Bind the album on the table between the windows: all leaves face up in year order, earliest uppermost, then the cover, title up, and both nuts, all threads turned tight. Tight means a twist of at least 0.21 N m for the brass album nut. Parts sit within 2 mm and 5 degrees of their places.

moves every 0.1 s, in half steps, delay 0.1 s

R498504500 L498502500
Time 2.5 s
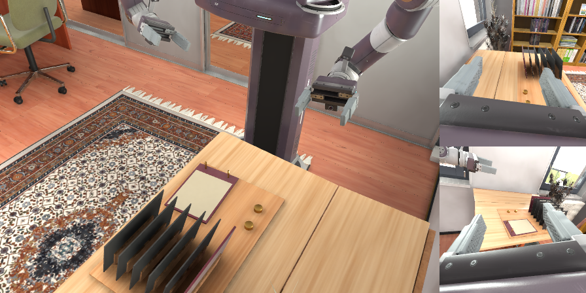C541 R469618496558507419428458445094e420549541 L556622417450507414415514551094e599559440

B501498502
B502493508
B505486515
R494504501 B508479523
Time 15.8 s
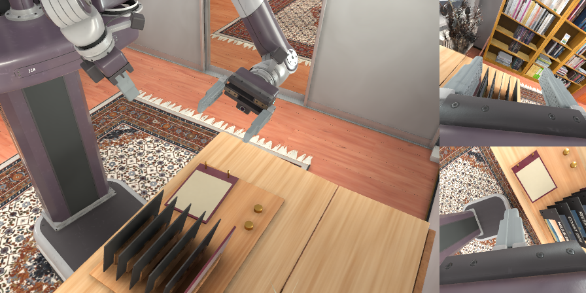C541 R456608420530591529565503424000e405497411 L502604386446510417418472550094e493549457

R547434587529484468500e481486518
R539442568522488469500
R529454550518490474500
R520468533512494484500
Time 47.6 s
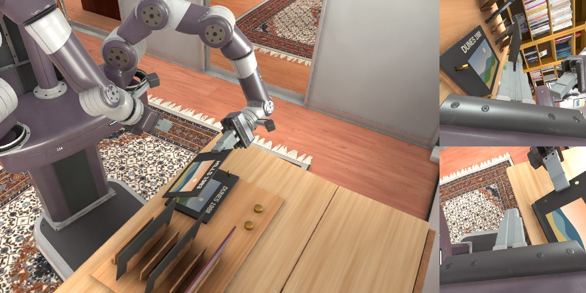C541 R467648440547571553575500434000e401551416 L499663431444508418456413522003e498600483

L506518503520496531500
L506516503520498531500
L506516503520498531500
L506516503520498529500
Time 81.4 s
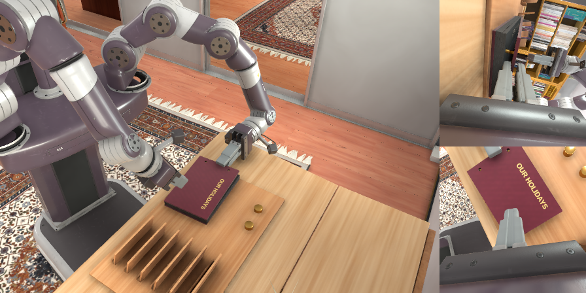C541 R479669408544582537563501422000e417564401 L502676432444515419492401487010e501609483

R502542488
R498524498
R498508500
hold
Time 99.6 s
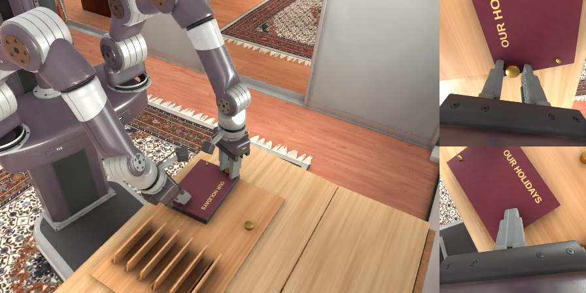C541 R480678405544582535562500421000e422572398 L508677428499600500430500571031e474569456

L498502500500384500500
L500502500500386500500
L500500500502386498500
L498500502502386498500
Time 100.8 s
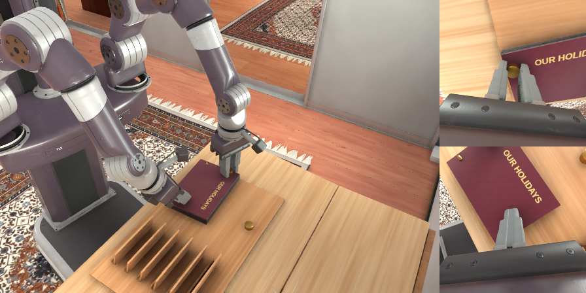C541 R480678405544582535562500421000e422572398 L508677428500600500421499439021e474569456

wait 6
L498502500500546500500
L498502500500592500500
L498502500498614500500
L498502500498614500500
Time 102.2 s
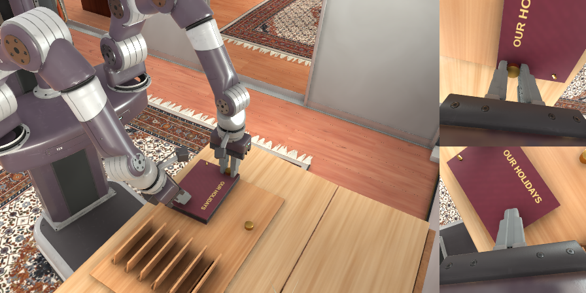C541 R480678405544582535562500421000e422572398 L508677428500600500417500556021e474569456

L498502500498616502500
L498502500498616502500
L498502500498614502500
L498502500499614504500
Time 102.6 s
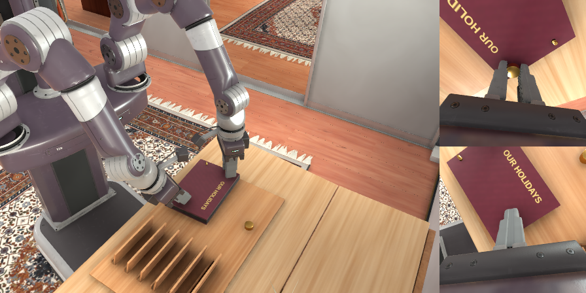C541 R480678405544582535562500421000e422572398 L508677428501600500487500599021e474568456

L498502500499614504500
L498502500500614502500
L498502500498616502500
L498502500499616504500
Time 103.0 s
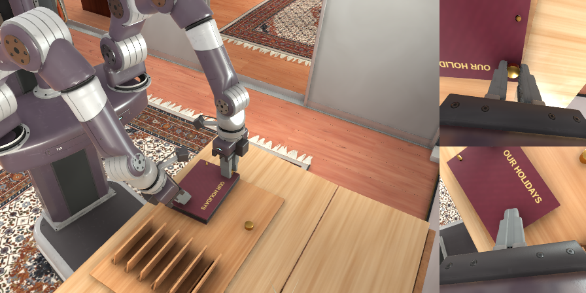C541 R480678405544582535562500421000e422572398 L508677428501600500564499577021e474569456

L498502500499614504500
L498502500499614504500
L498502500499614504500
L498502500499614504500
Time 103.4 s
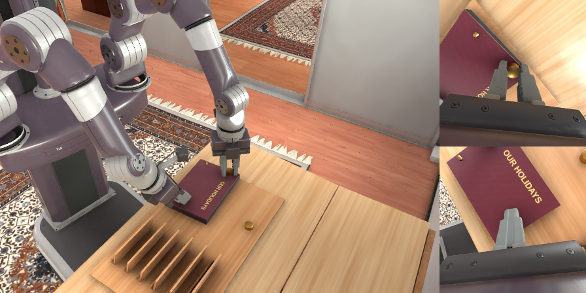C541 R480678405544582535562500421000e422572398 L508677428501600500600499503021e474569456

L498502500499614504500
L498502500499616504500
L498502500499616504500
L498502500502614502500
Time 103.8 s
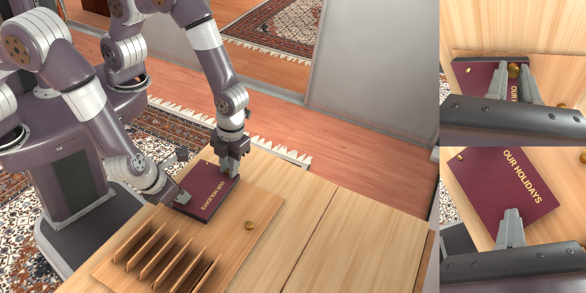C541 R480678405544582535562500421000e422572398 L508678428501600499569499428021e474568456

L498502500502614502500
L498502500502614502500
L498502500500616502500
L498502500500608502500
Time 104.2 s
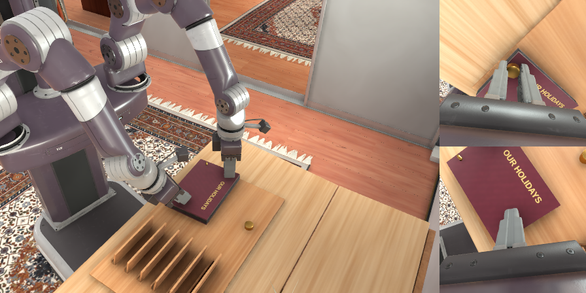C541 R480678405544583535562500421000e422572398 L508678428501600499494499400021e474569456

L498500500502568502500
L498500500502526502500
hold
L498502500500500500500
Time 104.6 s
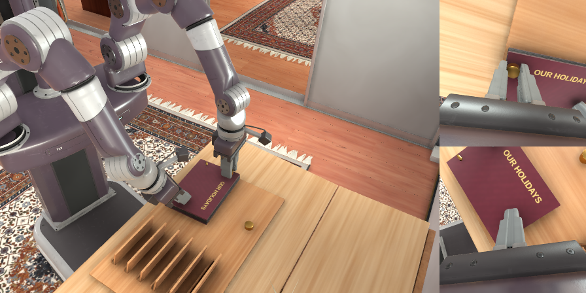C541 R480678405544583535562500421000e422572398 L508678428500600500454500411021e474569456

hold
hold
L498500500500500500510
hold
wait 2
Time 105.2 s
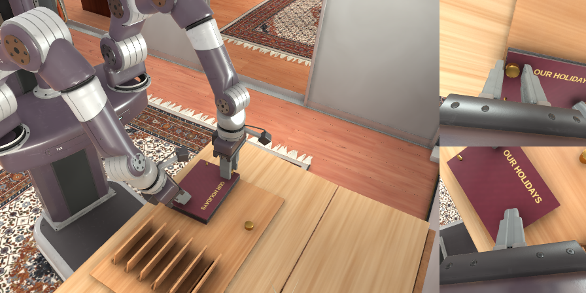C541 R480678405544582535562500421000e422572398 L508677428500600500454500411031e474569456

L500502500500492500500
L500502500500452500500
L498502502500412500500
L498502502502390500500
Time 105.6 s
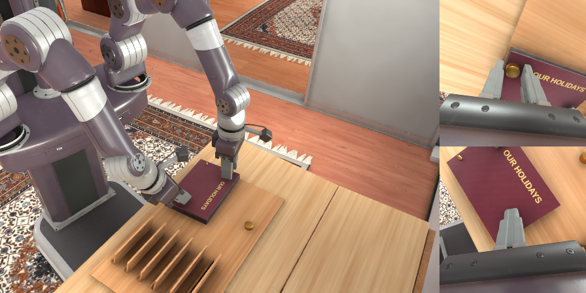C541 R480678405544582535562500421000e422572398 L508677428500600499475500403031e474569456

L498502500502386500500
L500502500502386500500
L500502500500386498500
L500502500500384498500
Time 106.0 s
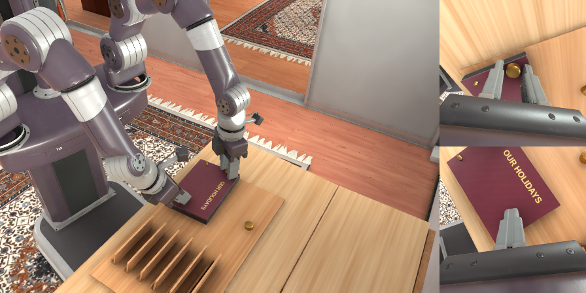C541 R480678405544582535562500421000e422572398 L508678428499600500554500416031e474569456

L498500500500384500500
L498500500502386500500
L498502500502386500500
L498502500500386500500
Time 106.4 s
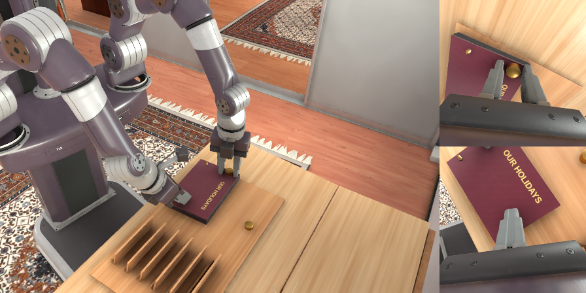C541 R480678405544582535562500421000e422572398 L508677428500600500599500484031e474569456

L500502502500386500500
L500502502502386500500
L498502500502384500500
L498502498500384498500
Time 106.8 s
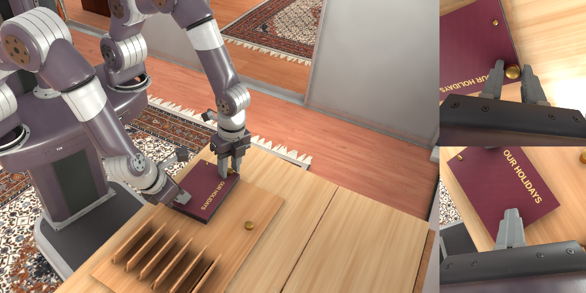C541 R480678405544582535562500421000e422572398 L508678428500600500578500562031e474569456

L500500500500386498500
L500500502500386500500
L498502500500386500500
L498502500500386500500
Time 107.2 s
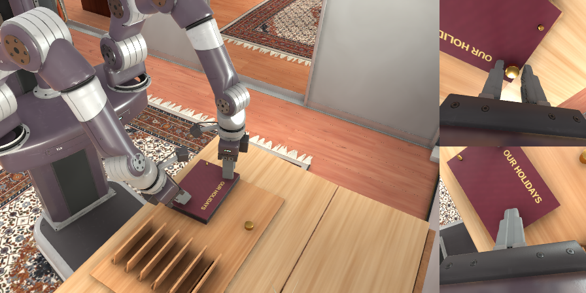C541 R480678405544582535562500421000e422572398 L508677428500600500506500600031e474569456

L498502500502384500500
L500502500502384500500
L500502500500386498500
L500500500500386498500
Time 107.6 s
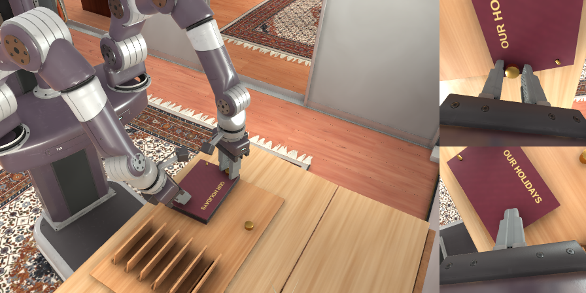C541 R480678405544582535562500421000e422572398 L508678428500600500430500571031e474569456

L498500500500386500500
L498502500500386500500
L500502502500386498500
L500502502502386498500
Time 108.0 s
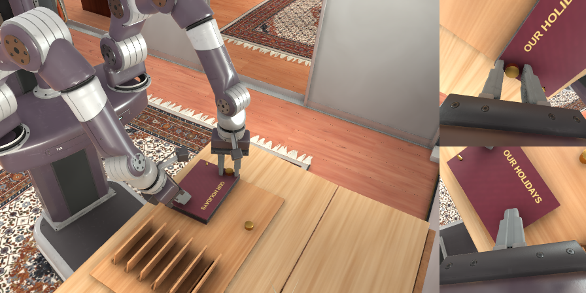C541 R480678405544582535562500421000e422572398 L508677428500600500400500496031e474569456

L498502500502392500500
L498502500500432500500
L500500500500474500500
hold
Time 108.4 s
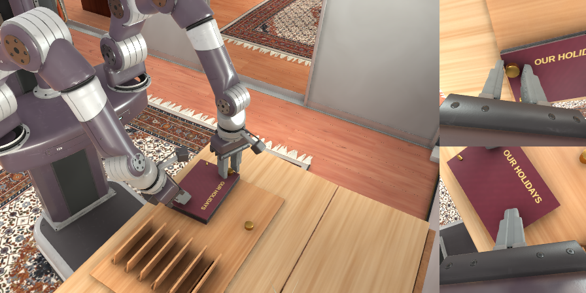C541 R480678405544582535562500421000e422572398 L508677428500600500421500439031e474569456

L498502500500500500469
hold
hold
hold
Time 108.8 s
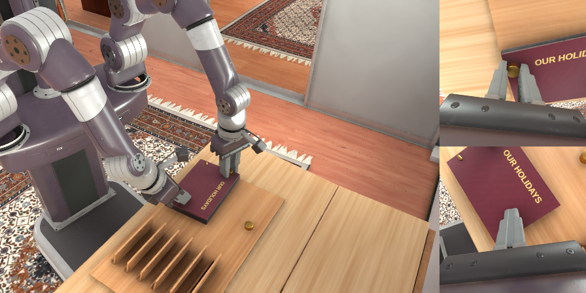C541 R480678405544583535562500421000e422572398 L508677428500600500421500438021e474569456

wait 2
R498510502 L498502500500546500500
L498502500498594500500
L498502500498614500500
L498502500498616500500
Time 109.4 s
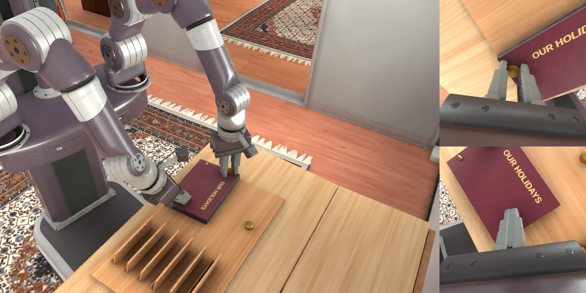C541 R480678405544582535562500421000e422572398 L508677428500600500403500476021e474569456

L498502500498616502500
L498502500498616502500
L496502499498614502500
L496502499498614502500
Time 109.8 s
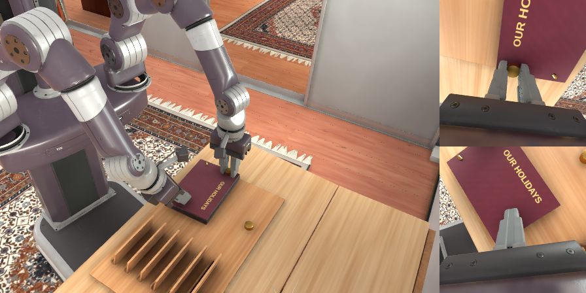C541 R480678405544582535562500421000e422572398 L508677428501600501418500557021e474569456

L496502499497614504500
L496502499499614504500
L496502499499614504500
L496502499500616502500
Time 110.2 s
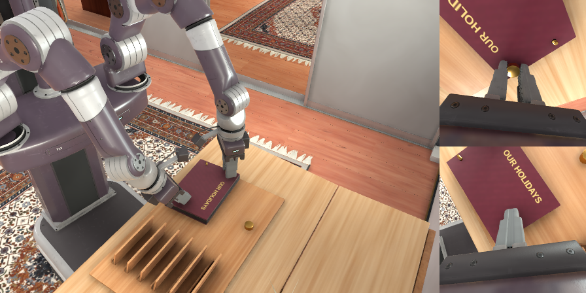C541 R480678405544583535562500421000e422572398 L508677428501600500486500599021e474569456

L496502501500616502500
L496502501499614504500
L496502501499614504500
L496502501500614502500
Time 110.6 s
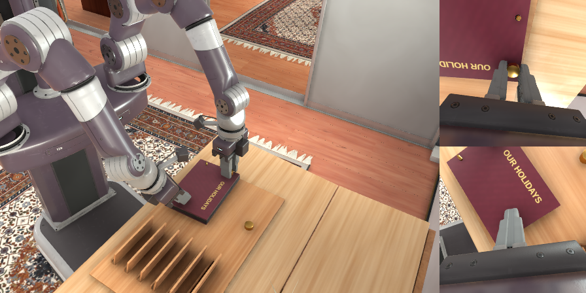C541 R480678405544582535562500421000e422572398 L508678428501600500564500576021e474569456

L496502501500614502500
L496502501500614502500
L498502502500616502500
L498502502500616502500
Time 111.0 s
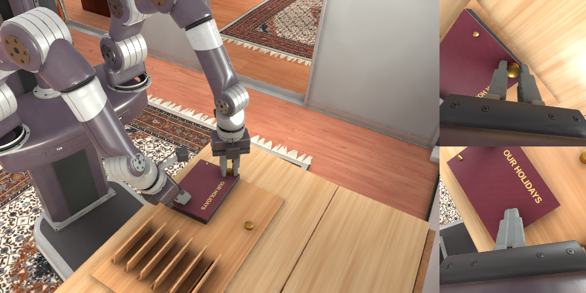C541 R480678405544582535562500421000e422572398 L508678428501600499600499504021e474569456

L498502502502614502500
L498502502502614502500
L498502502502614502500
L498502502502614502500
